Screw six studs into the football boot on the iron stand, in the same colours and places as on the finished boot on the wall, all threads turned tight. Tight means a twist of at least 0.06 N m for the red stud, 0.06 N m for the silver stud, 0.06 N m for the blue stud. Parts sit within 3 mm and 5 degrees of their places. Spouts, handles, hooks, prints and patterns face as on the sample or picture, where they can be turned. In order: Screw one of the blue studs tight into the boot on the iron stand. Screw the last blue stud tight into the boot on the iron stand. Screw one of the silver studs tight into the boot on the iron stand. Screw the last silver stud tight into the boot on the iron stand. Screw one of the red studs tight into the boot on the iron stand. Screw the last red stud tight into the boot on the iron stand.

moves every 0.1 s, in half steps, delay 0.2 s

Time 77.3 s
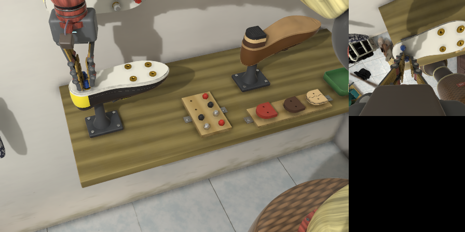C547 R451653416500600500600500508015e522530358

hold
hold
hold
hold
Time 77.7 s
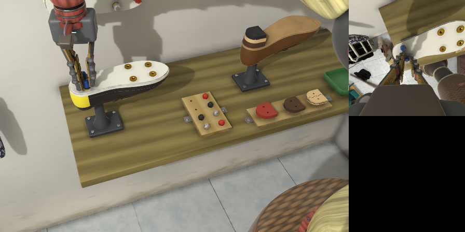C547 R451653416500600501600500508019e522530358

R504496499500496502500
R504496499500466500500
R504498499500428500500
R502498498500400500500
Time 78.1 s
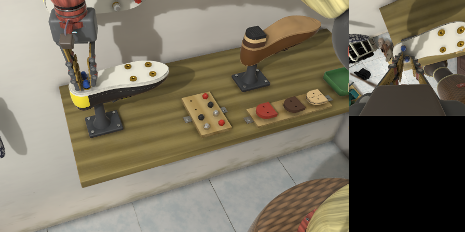C547 R451653416500600500599500516023e522530358

R502498498500388500500
R502496500500384500500
R502496498502382500500
R504496499502382500500
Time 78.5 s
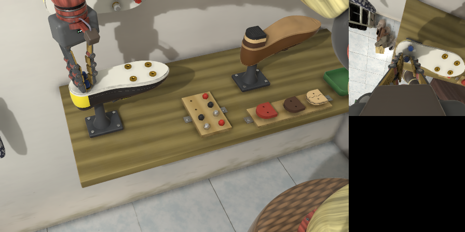C547 R451653416500600500569500573023e522530358

R504496499502382500500
R504496499500382500500
R502496500500382500500
R502496500500382500500
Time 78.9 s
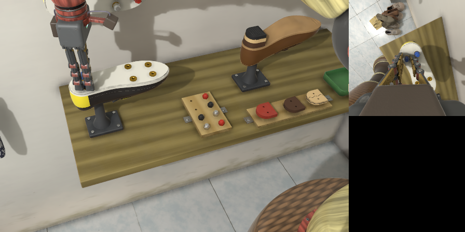C547 R451653416500600500482500598023e522530358

R502496498502382500500
R502496498502382500500
R502494498502382500500
R502496498500388500500
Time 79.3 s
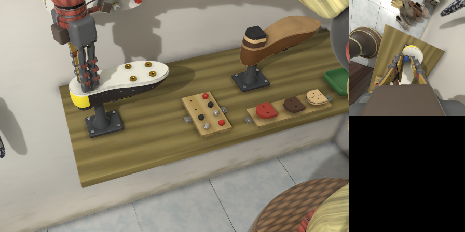C547 R451653416500600500415500553023e522531358

R502496498500402500500
R504496499500436500500
hold
R502496498
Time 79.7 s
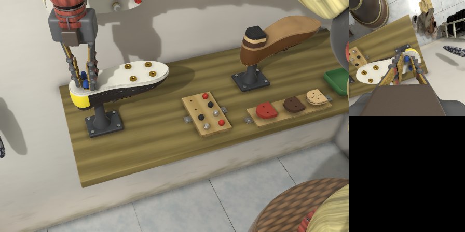C547 R451653416501600499401501489023e522531358

hold
hold
hold
R504496499500500500489
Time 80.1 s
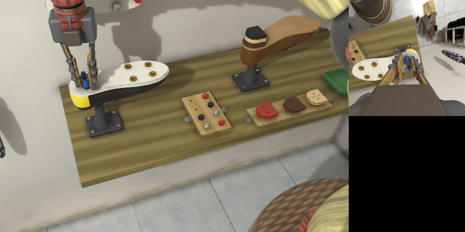C547 R451653416501600499401501487023e522531358

hold
hold
hold
hold
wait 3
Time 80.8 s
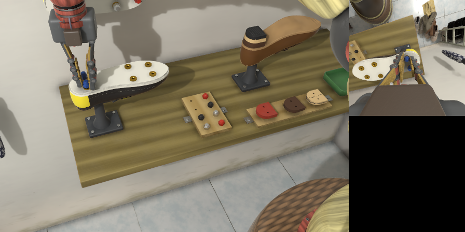C547 R451653416501600499401501487015e522531358

R502496498500516502496
R502496498500552502500
R502496498500586500500
R502496498500608500500
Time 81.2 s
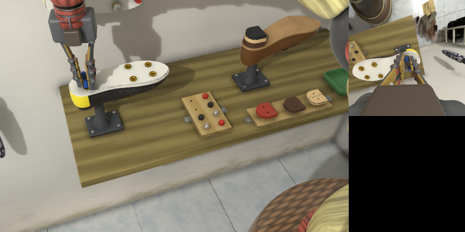C547 R451653416501600499400501491015e522531358

R502496498500616500500
R502496498500618500500
R502496498498618500500
R502496498500618502500
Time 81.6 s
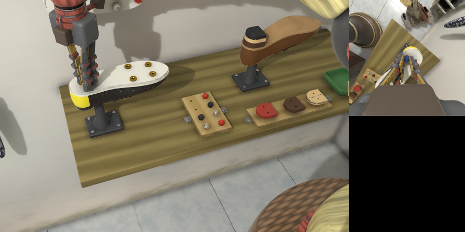C547 R451653416500600500418500557014e522531358

R502496498500618502500
R502496498500618502500
R502496500498618502500
R502496500498618502500
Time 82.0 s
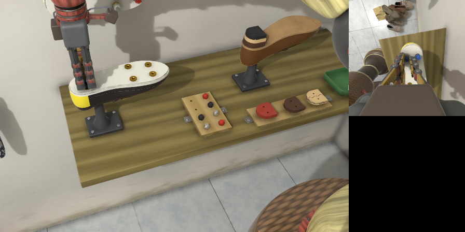C547 R451653416500600500497500600014e522530358

R502496500498618502500
R502496500500618500500
R502496500500614500500
R502496500500606502500
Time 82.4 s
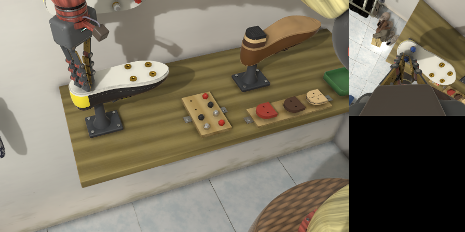C547 R452653416500600500564500577014e522530358

R502496500500584502500
R502496500500544502500
hold
hold
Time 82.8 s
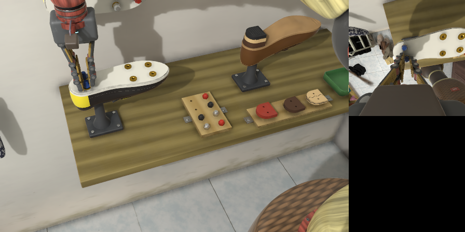C547 R451653416500600500599500510014e522531358

R502496500500500500510
R502496500500500500508
hold
hold
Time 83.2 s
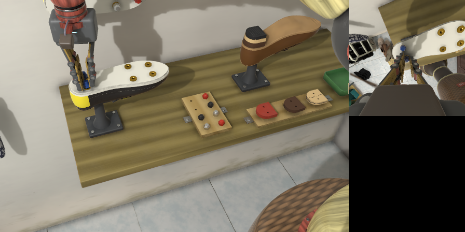C547 R451653416500600500600500508014e522531358

hold
hold
R504496499502496502500
R504496499502466502500
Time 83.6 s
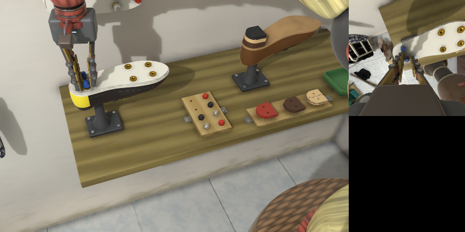C547 R451653416500600500600500508023e522531358

R504496499500428500500
R502498498500400498500
R502498498500388500500
R502496498502384500500
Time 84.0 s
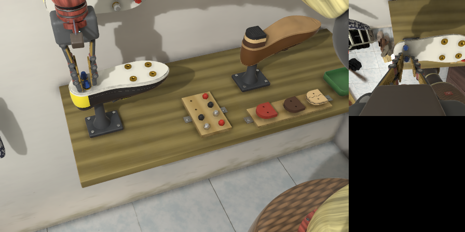C547 R451653416500600500587500549023e522531358

R504494499502382500500
R502496498502382500500
R502496498500382500500
R502498498500382500500
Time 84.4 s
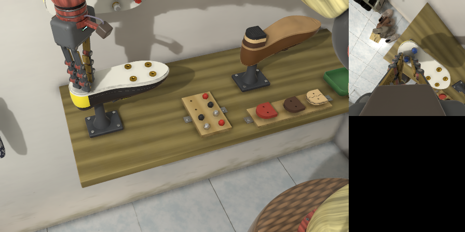C547 R451653416500600500533500594023e522530358

R504496499500382500500
R504496499502382500500
R502494500502382500500
R502496498502382500500
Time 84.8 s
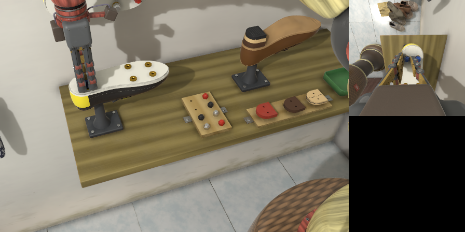C547 R451653416500600499453501588023e522531358

R502498498500382500500
R502498498500388500500
R502496500502402500500
R502494498502436500500
